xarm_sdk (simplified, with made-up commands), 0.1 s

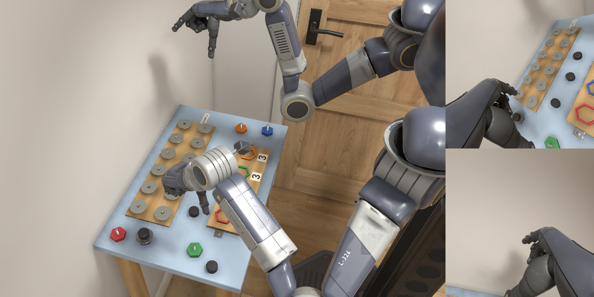R 601 -127 410, 41 14 -90, 90 -21 37, 72, tips 15 -12 123, 15 105 124, 6 44 74, -10 40 66, -21 39 60. L 506 190 190, 0 -1 -100, -86 50 0, 72, tips 15 12 123, 15 -105 124, 6 -44 75, -10 -40 66, -22 -39 60. Base. Camera 257 710 935, 21 -67 -72, -95 -30 0
right.set_servo_cartesian([600.9, -126.9, 410.2, 157.5, -12.0, 81.8])
right.set_gripper_position(636)
right.move_thumb(15.1, -12.3, 123.0)
right.move_index(15.2, 105.4, 123.7)
right.move_middle(6.2, 43.7, 74.1)
right.move_ring(-9.9, 39.8, 66.4)
right.move_little(-21.5, 38.6, 59.6)
left.set_servo_cartesian([505.7, 189.6, 189.6, -180.0, -0.3, -120.2])
left.set_gripper_position(637)
left.move_thumb(15.1, 12.3, 123.0)
left.move_index(15.2, -105.4, 123.7)
left.move_middle(6.0, -44.0, 74.7)
left.move_ring(-9.7, -39.8, 65.9)
left.move_little(-21.7, -38.6, 60.0)
base.move(0.0, 0.0, 0.0)

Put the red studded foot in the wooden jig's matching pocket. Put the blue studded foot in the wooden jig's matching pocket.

right.set_servo_cartesian([601.4, -133.5, 415.3, 154.3, -10.7, 85.5])
right.set_gripper_position(635)
right.move_thumb(14.9, -12.0, 123.1)
right.move_index(15.9, 105.6, 124.2)
right.move_middle(6.1, 43.1, 73.8)
right.move_ring(-10.0, 39.9, 66.2)
right.move_little(-20.9, 39.3, 59.6)
left.set_servo_cartesian([505.7, 189.7, 189.3, -180.0, -0.4, -120.2])
left.set_gripper_position(635)
left.move_thumb(15.0, 12.0, 123.1)
left.move_index(15.9, -105.7, 124.2)
left.move_middle(6.0, -44.0, 74.6)
left.move_ring(-9.8, -39.8, 65.8)
left.move_little(-21.5, -38.6, 60.0)
